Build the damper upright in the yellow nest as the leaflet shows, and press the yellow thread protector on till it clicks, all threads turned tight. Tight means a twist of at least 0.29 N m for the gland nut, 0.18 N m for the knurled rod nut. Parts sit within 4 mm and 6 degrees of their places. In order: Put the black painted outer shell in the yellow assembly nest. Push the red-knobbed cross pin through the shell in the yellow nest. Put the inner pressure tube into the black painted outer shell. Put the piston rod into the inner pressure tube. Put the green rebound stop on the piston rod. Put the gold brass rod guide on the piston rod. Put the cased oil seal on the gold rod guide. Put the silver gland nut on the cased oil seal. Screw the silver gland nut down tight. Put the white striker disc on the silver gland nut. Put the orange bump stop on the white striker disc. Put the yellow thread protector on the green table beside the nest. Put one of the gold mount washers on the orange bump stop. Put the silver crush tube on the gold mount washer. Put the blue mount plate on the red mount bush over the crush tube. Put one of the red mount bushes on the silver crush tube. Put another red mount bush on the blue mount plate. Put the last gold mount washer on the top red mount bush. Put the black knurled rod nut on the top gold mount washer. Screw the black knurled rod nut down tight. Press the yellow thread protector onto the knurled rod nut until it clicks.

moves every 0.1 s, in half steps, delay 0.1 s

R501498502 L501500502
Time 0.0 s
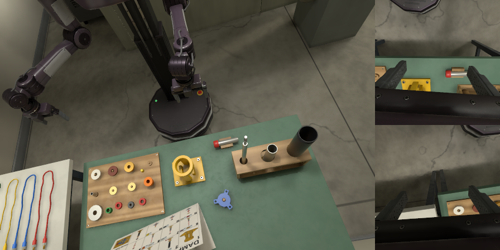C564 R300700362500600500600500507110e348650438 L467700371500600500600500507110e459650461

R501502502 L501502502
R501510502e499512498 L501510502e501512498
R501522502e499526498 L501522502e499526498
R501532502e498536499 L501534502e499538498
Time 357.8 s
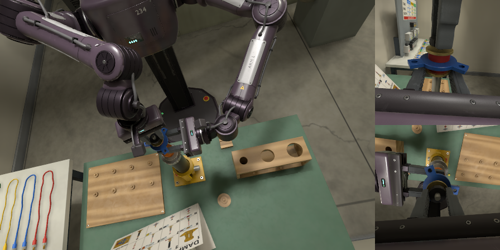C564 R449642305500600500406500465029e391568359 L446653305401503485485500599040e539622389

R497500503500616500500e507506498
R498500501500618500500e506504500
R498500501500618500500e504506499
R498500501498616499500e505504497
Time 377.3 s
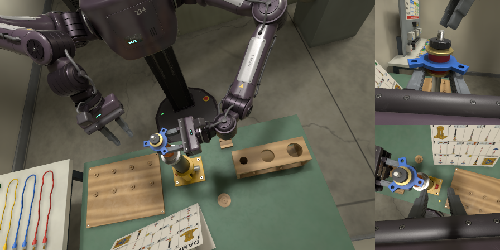C564 R426639305526589463416502446029e341570364 L446653305402504481481500598040e540622390

R492600521497478497500e467552478 L499498502500492500500
R498602520499478498500e476564468
R500604521499478498500e480568467
R498604520499478496500e479574471
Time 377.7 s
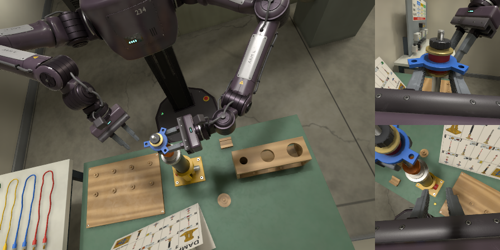C564 R424657309534587464427501432029e331583360 L446653304403503475475500597040e541621392

R498602520499478496500e480580474
R498602520499480498500e483576479
R500602523497480497500e488572484
R500602523497478497500e491570487
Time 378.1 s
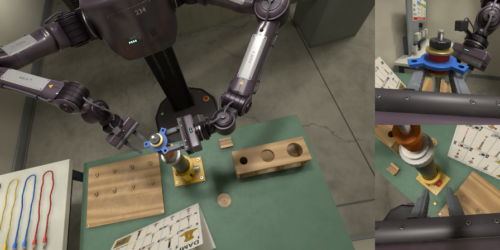C564 R424683313542586471441502420029e327599355 L446653304403503475475500597040e541621392

R498602520497478497500e493568490
R499602518499478496500e499566489
R498602520499478496500e508560488
R500602521497478497500e509562490 Le497506497
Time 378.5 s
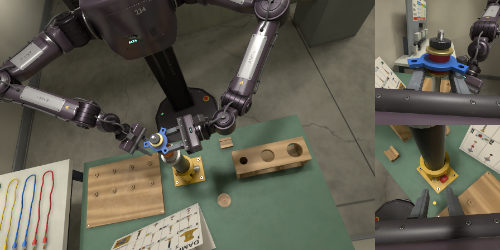C564 R424706317549584477455502411029e325614352 L446653304403503475475500597040e541621392

R500602521497478497500
R498602520497480495500
R500602523499482496500e521562491
R500594523499484498500e525562493
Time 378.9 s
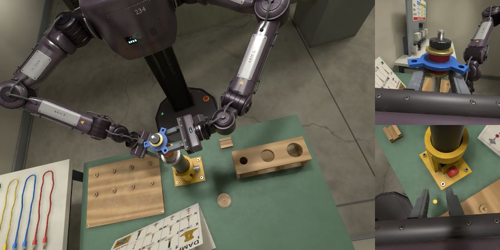C564 R424729321554583484470501405029e328627350 L446653304403503475475500597040e541621392

R499574518499488498500
R498552514498492499500
R500526508
R501506504
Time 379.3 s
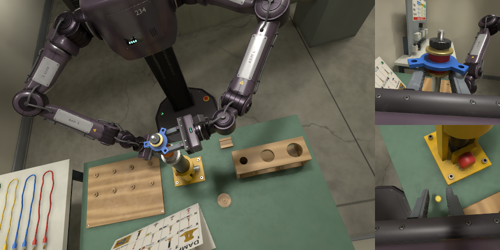C564 R424747325556582489479500402029e332637349 L446653304403503475475500597040e541621392

hold
hold
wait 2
R500498500
R502498501
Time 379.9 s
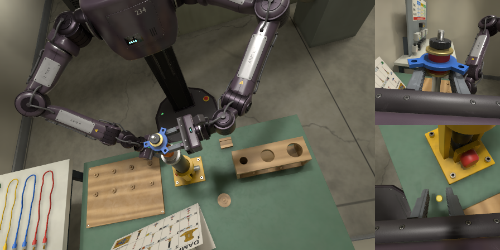C564 R424748325556582488480500402029e332637349 L446653304403503475475500597040e541621392

hold
hold
R499498502
hold
R499508502
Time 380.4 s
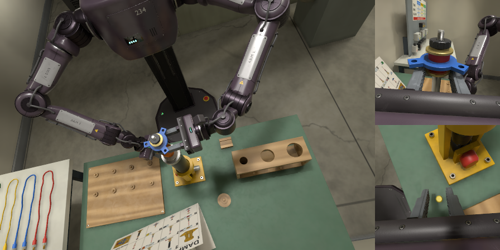C564 R424747325556582488480500402029e333637349 L446653304403503475475500597040e541621392

R500524500
R500538500
R499542502
R498536501
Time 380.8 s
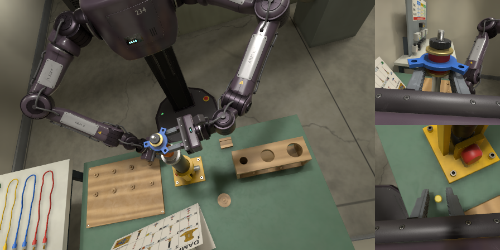C564 R424754325556582488480500402029e335640349 L446653304403503475475500597040e541621392

R499526502
R499516502
hold
hold
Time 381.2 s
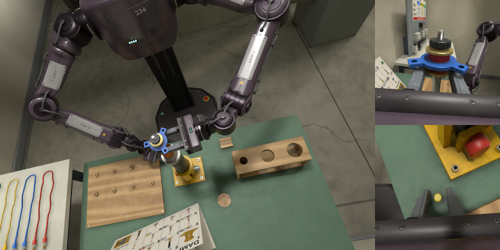C564 R424759325556582489480500402029e338644348 L446653304403503475475500597040e541621392

R499498502500500500471
hold
hold
hold
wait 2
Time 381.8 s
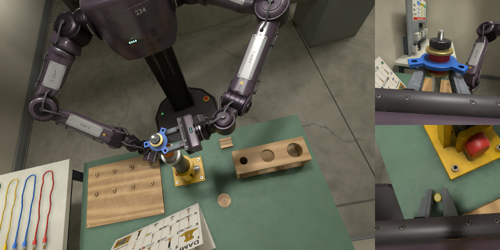C564 R424759325556582489480500402015e338644348 L446653304403503475475500597040e541621392

R499494502
R498474501
R498450501
R496422501
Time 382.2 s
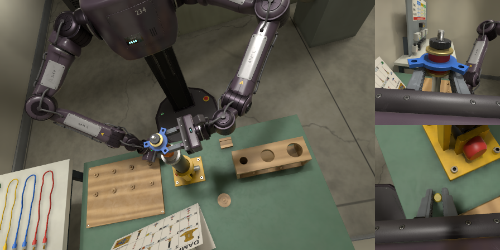C564 R424757325556582488480500402015e336643349 L446653304403503475475500597040e541621392

R496400501
R496390501e461438512
R496388499e465440515
R497388495500498500500e470446516
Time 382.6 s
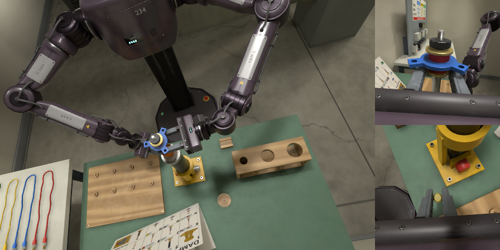C564 R423734325556582488479500402015e328632351 L446653304403503475475500597040e541621392

R500388492
R506388487500496500500
R509390484
R509390482502496501500
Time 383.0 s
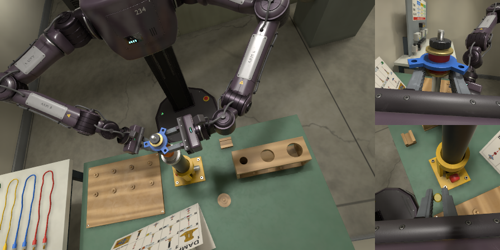C564 R423709322557582489481499402015e321621356 L446653304403503475475500597040e541621392

R509388482
R509388482500498500500e504458501
R511390484500496500500e511456497
R511390482
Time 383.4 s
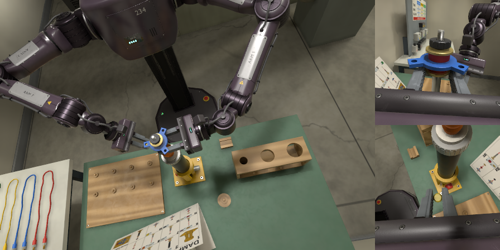C564 R425685318557582490483500401015e320613358 L446653304403503475475500597040e541621392

R511390482500496500500
R509390482
R509388482500498500500
R509390482500496500500e527454491
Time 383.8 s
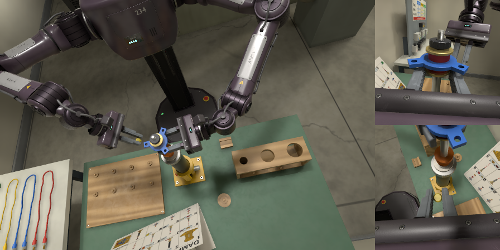C564 R427661313557582492485500401015e322604357 L446653304403503475475500597040e541621392

R513392483e532452490
R520398483500498500500e541452487
R530410484500498500500e549454483
R552436486500498500500
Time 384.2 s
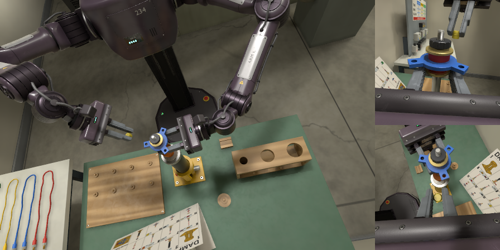C564 R431638309557582493488500401015e327594356 L446653304403503475475500597040e541621392

R566464488
R563486491
R547498497
R523502500 L499498504
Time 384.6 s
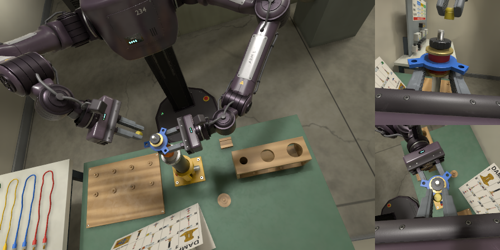C564 R442631306557582494488501401015e339588351 L446653304403503475475500597040e541621392

hold
hold
hold
hold
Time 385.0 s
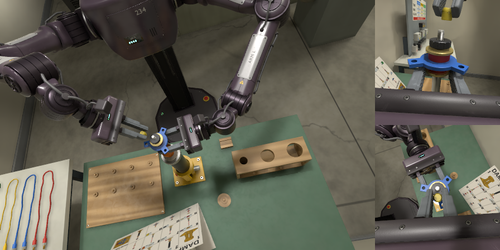C564 R445631306557582493488500401015e342588350 L446653305403504475475500597040e541621392

hold
R514502502
R527506499
R527508499
R518508501
